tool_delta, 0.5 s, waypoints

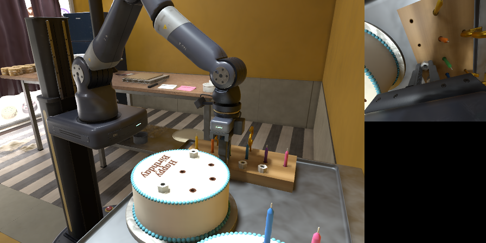R 104 325 595, -1 100 0, 43 1 90, 19. Base. Camera 378, -1 35 94, 100 2 0

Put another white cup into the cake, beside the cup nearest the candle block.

R500484434500500500496
